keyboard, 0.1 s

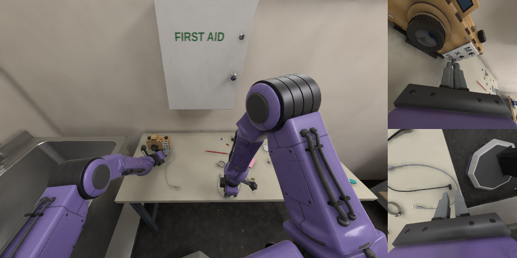R 163 656 279, 0 100 0, -13 0 -99, 16. L -170 645 531, 39 44 81, 74 -67 0, 6. Base. Head -16 41. Camera 686, 0 65 76, 100 0 0

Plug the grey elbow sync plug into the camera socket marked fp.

L> s3 x5
